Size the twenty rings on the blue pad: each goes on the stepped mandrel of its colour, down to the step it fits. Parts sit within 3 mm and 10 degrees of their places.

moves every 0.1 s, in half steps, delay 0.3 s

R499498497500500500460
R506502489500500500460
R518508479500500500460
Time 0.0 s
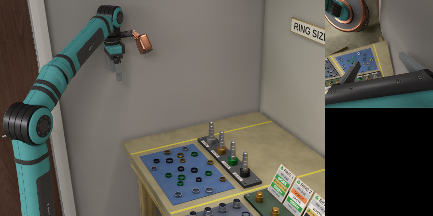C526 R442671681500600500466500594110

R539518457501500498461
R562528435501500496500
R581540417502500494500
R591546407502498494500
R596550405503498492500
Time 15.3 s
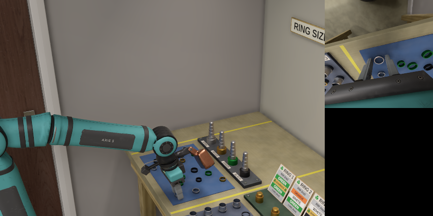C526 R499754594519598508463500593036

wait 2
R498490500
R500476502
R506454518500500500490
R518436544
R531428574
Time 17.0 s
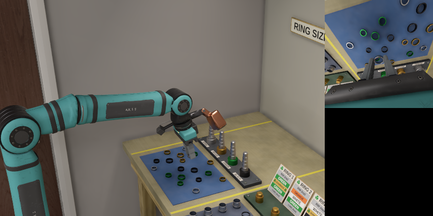C526 R515731631519598507463500593026

R550476625
R552478625
R551484625
R550486618
R544492608
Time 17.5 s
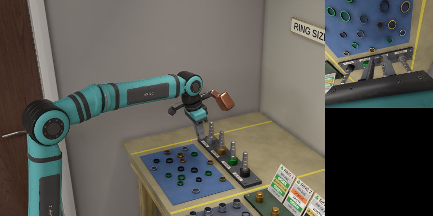C526 R526726657519598507463500593026

R536494586
R524496560
R514496535
hold
hold
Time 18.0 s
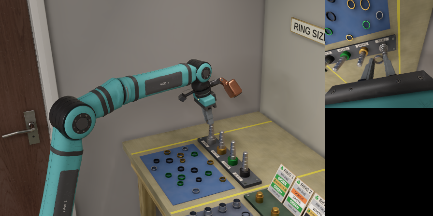C526 R535724680519598507463500593026

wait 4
R499496496
hold
hold
R499506498
R499518498
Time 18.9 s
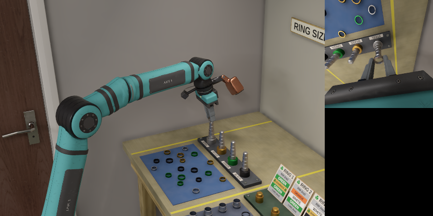C526 R537724683519598508463500593026

R499538498
R499552498
R499560498
R499560498
R500552498
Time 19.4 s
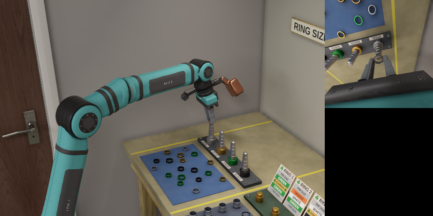C526 R537728683519598508463500593026

R500544498
R499530498
R499520498
R499510498
hold
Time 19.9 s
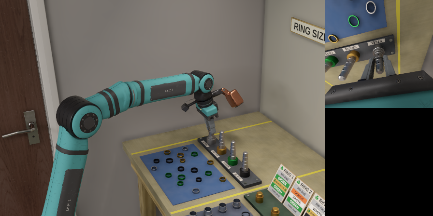C526 R537739683519598508463500593026

hold
hold
R499498498500500500510
R499498498500500500508
hold
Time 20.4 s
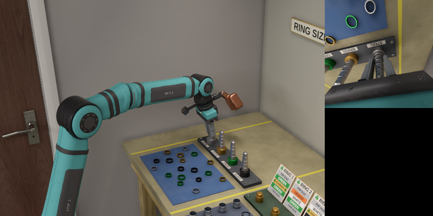C526 R537742683519598508463500593026

hold
R493494494
R478494488
R455492474
R431490453
R422490426
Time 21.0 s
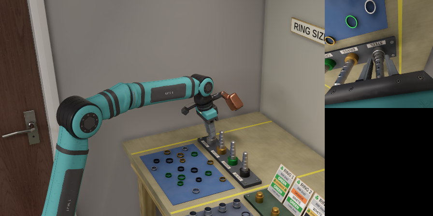C526 R536742683519598508463500593034

R429492399
R444498378
R461502368
R473504363
R479506363
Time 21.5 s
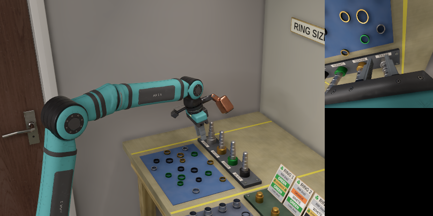C526 R523741670520598508463500593034

R482508361
R486510362
R488510363
R492512364
R492514364
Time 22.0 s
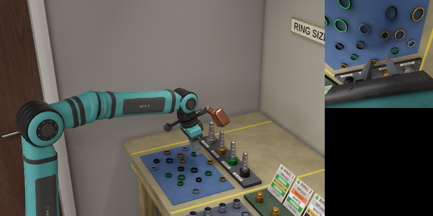C526 R518743640519598508463499593034

R492516364
R492518370
R491518384
R492516409
R492514436
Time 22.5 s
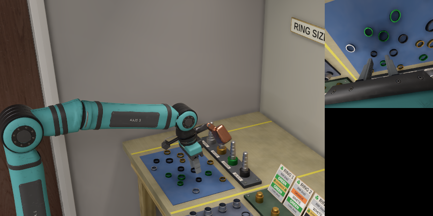C526 R517746615519598508463499593034

R493508461
R495504480
hold
hold
hold
